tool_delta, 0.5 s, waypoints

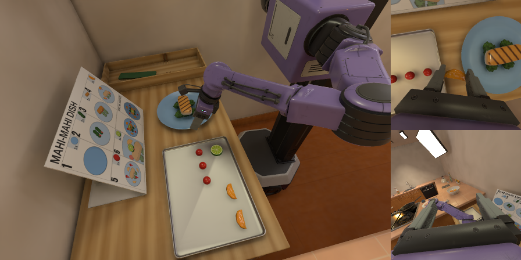R 74 39 633, -12 7 -99, -99 10 13, 94. L -33 499 464, -38 92 5, 15 1 99, 49. Camera 593, -5 77 64, 100 7 0

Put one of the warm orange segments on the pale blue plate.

R500500500 L619684561471501567498
